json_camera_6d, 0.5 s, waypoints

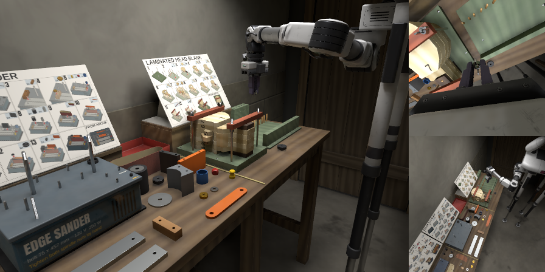R 206 -189 1162, 1 94 34, 82 -20 53, 16. Base. Camera 1248, -2 -94 -33
{"arm": {"position": [0.206, -0.189, 1.162], "rotation": [-0.571, -0.269, 0.776, 0.821, -0.203, 0.534], "gripper": 0.016}, "base": [0.000, 0.000, 0.000]}

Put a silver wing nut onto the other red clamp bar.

{"arm": {"position": [0.213, -0.154, 1.062], "rotation": [-0.752, -0.208, 0.626, 0.659, -0.258, 0.706], "gripper": 0.000}, "base": [0.000, 0.000, 0.000]}
